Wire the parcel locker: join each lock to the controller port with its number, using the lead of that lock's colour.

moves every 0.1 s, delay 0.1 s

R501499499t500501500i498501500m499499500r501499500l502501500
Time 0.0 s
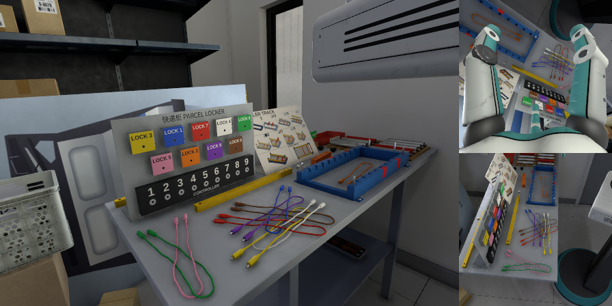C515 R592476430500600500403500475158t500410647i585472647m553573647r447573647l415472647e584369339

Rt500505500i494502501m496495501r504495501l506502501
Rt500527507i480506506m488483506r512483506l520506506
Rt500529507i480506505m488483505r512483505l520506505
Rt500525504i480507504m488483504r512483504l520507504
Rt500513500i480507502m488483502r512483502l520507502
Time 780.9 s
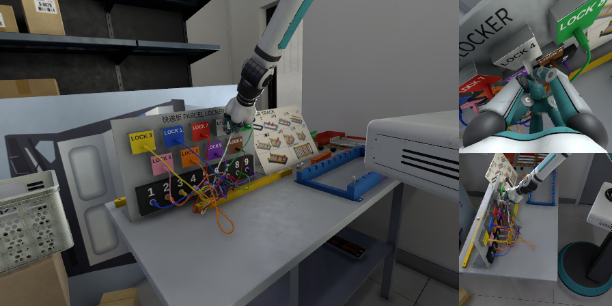C515 R496539454468573560555566448026t500517621i509493647m485479574r513485597l491494647e567421365

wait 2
Rt500511483i507498500l493498500
Rt500511482i508498501l492498501
Rt500511481i508498500l492498500
Rt500511480i505500500l495500500
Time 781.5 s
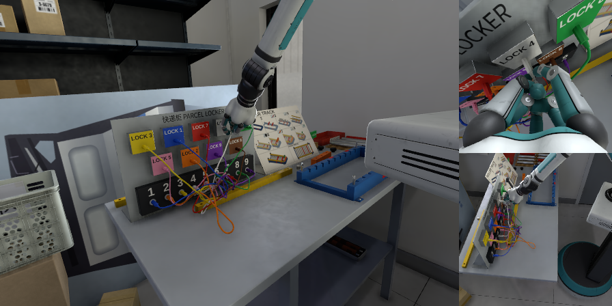C515 R497539454468573560555566448026t500517622i512491647m485479574r513485597l488492647e567421365

Ri501503499l499502499
Rt500511483i499504500l501503500
Rl501503500
Ri499502500
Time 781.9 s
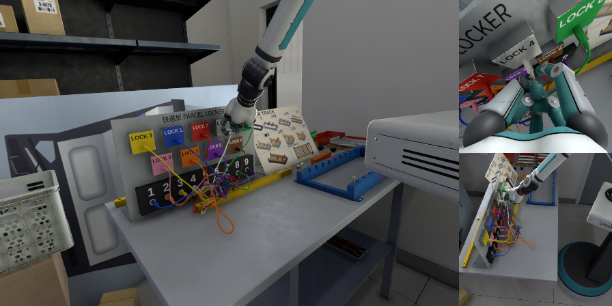C515 R497539454468573560555566448026t500517621i516492647m485479574r513485597l484493647e567421365

hold
Rt500511481i500501499
Rt500511480
hold
R502497498t500511483
R506492492
R510485484
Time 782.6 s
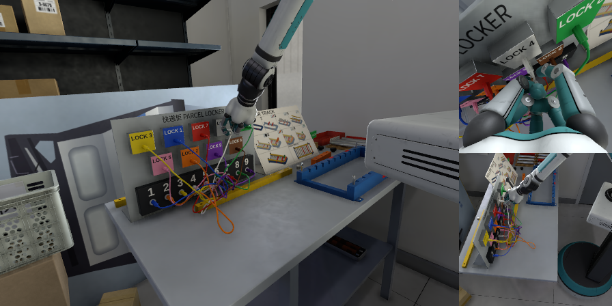C515 R498538452468573560555566448026t500517621i515495646m485479574r513486597l484495647e568419363

R513481474
R514481464t500511481
R512483455500501500500t500511480
R509486448
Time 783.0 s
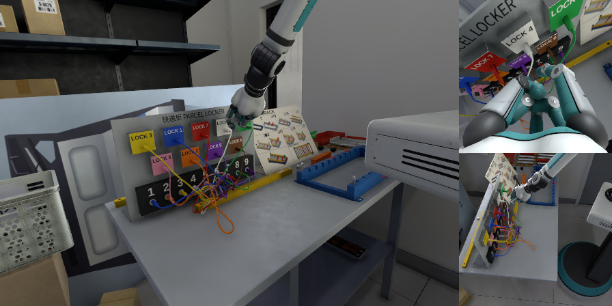C515 R503530438468573561554566448026t500517621i516495646m485479574r513486597l484495647e576411352

R501493444499501500500t500511483
R493500443
R485506444499500499500
R479511447
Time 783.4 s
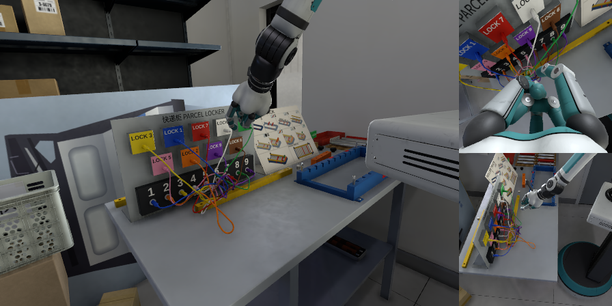C515 R501529413469574560554566447026t500517622i516495646m485479574r513486597l484495647e579407341

R474514450t500511481
R470517452t500511480
R467518455500501500500
R466520458501502500500t500511483
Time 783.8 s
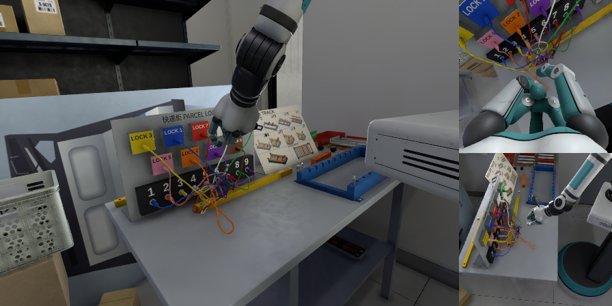C515 R490536394470574561554566447026t500517620i516495646m485479574r513485597l484495647e572409337

R463523462501503501500
R460525467502504502500
R458527473502504503500
R456529479502505503500t500511481
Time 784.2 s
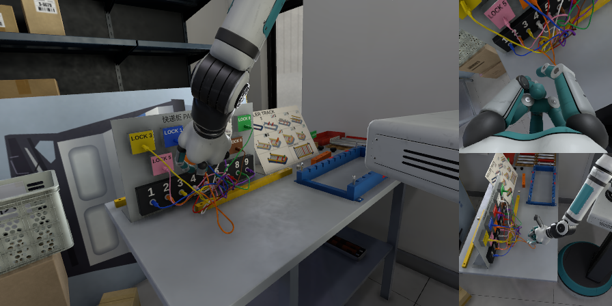C515 R473546377472571564550568446026t500517622i516495646m485479574r513486597l484495647e554418331

R455531489502507504500t500511480
R456532500502508506500
R463530516502508506500t500511483
R470527531501507505500
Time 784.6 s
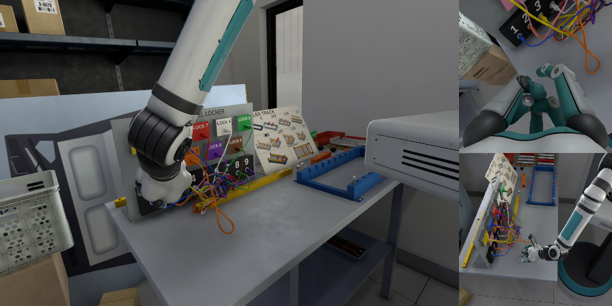C515 R454561373476568569539572443026t500517620i516495646m485479574r513485597l484495647e535436327

R478524543500504503500
R485521550500501502500
R493517552t500511481
R500514549t500511480
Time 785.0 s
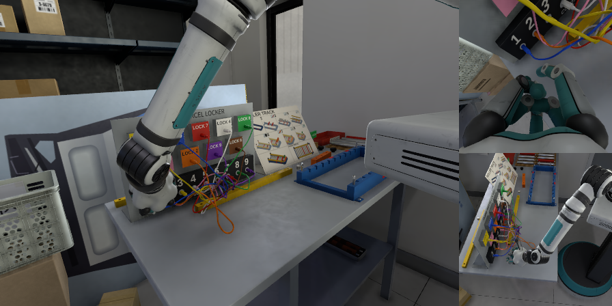C515 R443573395478567571533574441026t500517622i516495646m485479574r513486597l484495647e526455339

R507512542
R511510533t500511483
R512507523
R510504515
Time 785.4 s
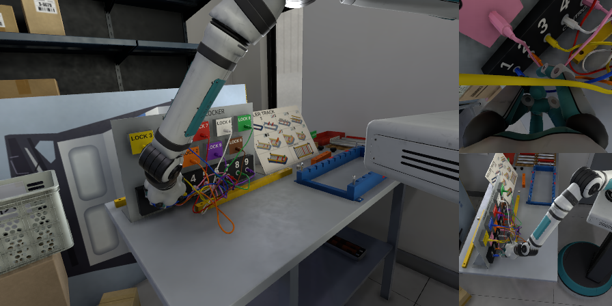C515 R446578409477567571533574441026t500517621i516495646m485479574r513486597l484495647e526459346

R506502508
Rt500511481
Rt500511480
R502498499
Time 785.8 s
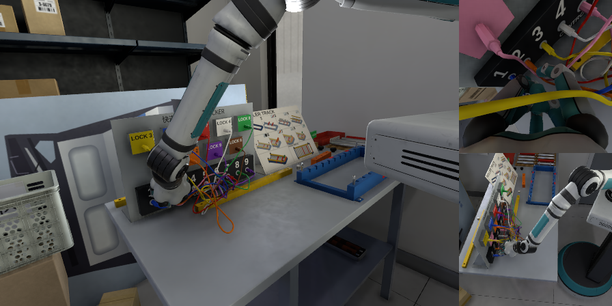C515 R447579412477567571533574441026t500517621i516495646m485479574r513486597l484495647e526460349

Rt500511483
hold
hold
R500502504
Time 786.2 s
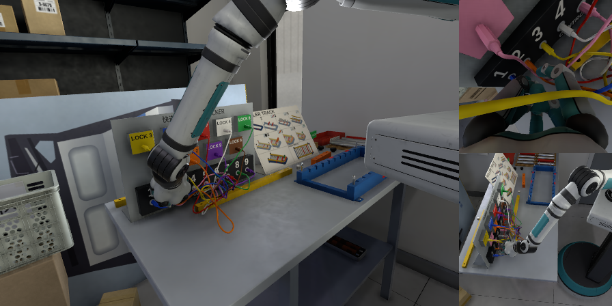C515 R447579412477567571533574441026t500517622i516495646m485479574r513486597l484495647e526459349

R498505508t500511481
R497506509t500511480
R497505508
R497504507t500511483
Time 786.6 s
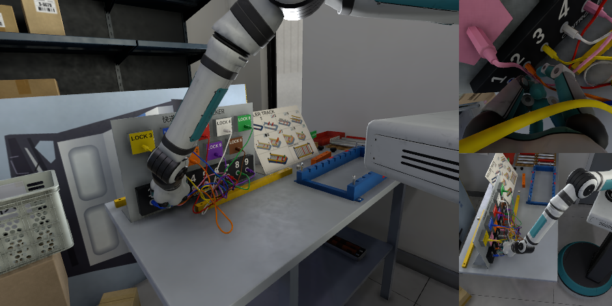C515 R446581415477567571533574441026t500517620i516495646m485479574r513486597l484495647e526462350

R497503507
R498503505
R500502503
Rt500511481
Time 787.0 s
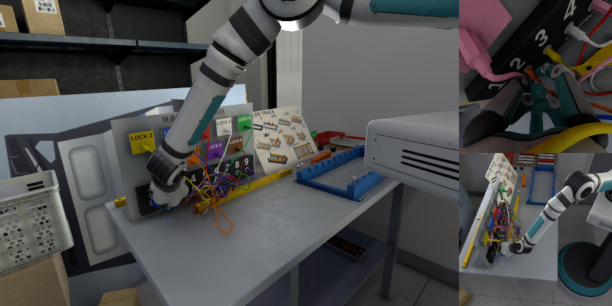C515 R444583418477567571533574441026t500517622i516495646m485479574r513486597l484495647e525466352

Rt500511480
R501499500
Rt500511483
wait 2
Ri485505492l515505492
Rt500511481l516505491
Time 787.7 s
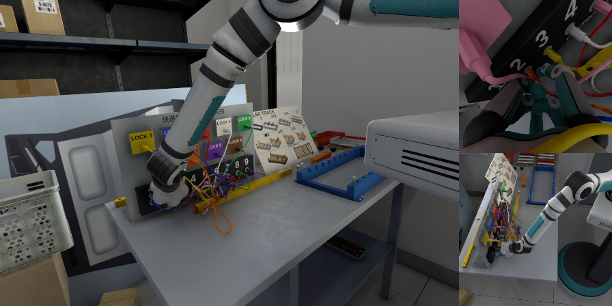C515 R444583418477567571533574441026t500517622i515495646m485479574r513486597l485495647e525467352

Rt500511480i485505491l516506490
Ri484505489l516505489
Rt500511483
Rl517503489
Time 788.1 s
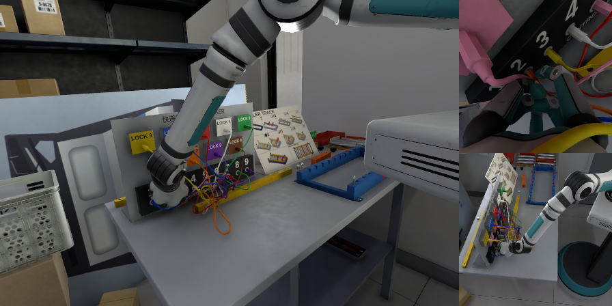C515 R444583419477566571533574442026t500517621i512497645m485479574r513486597l488498645e525467352

hold
hold
Rt500511481
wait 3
R501499500
R500498501
R500498502
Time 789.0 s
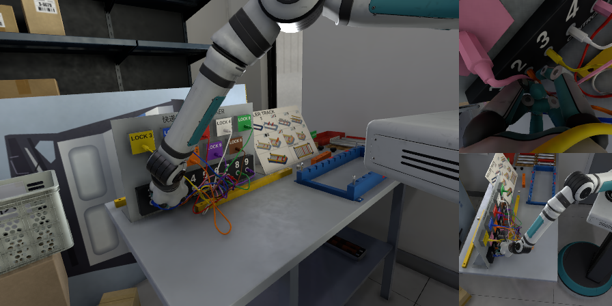C515 R444583419477567571533574442026t500517621i512498644m485479574r513486597l488498645e525467352

R500498502
R499498502
R499498503
hold
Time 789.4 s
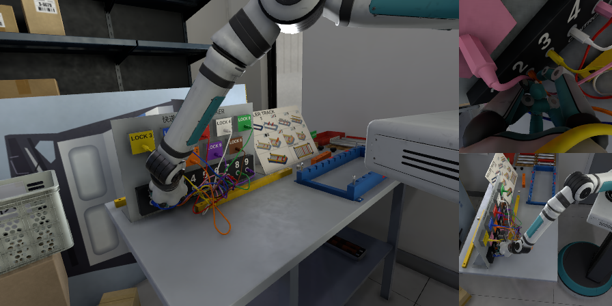C515 R443583419477567571533574441026t500517620i512500644m485479574r513486597l489500644e525467352

hold
hold
hold
R500498503
R499498504
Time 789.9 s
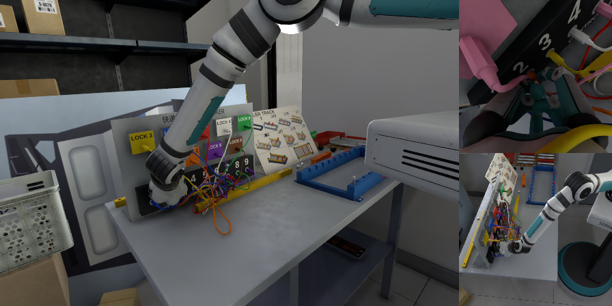C515 R443583419477567571533574441026t500517622i512501644m485479574r513486597l489501644e525467352

R499497505
R499498506
R499498506
R499498505
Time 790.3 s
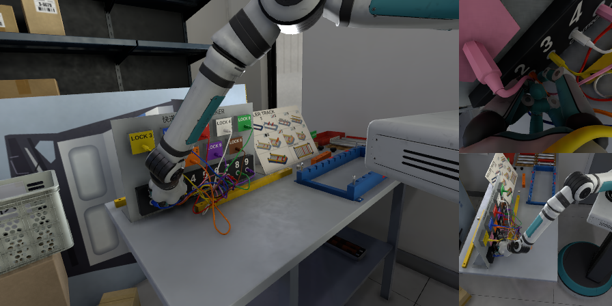C515 R443583420477567571533574441026t500517620i512503643m485479574r513486597l489503643e525468353

R498498505
hold
R499498505
hold
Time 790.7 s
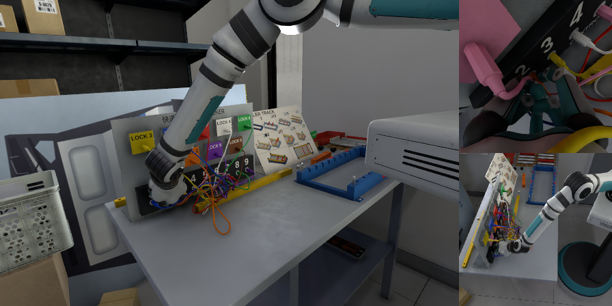C515 R443582421477567571533574441026t500517620i513503643m485479574r513486597l489504643e525468353

hold
hold
R498498505
R497498506
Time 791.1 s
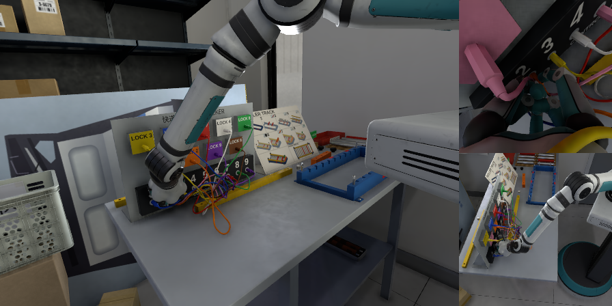C515 R443582421477567571533574441026t500517620i513503643m485479574r513486597l489504643e525468353

R497498507
R497498507
hold
hold
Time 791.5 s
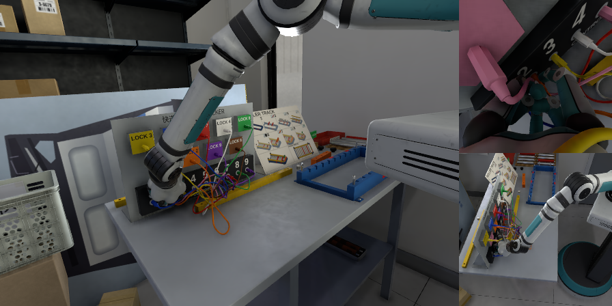C515 R442582421477567571533574441026t500517620i514504643m485479574r513486597l490507641e525468353

Rt500511483
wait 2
R501499503t500511481
R502499501
R504500499
R505501497
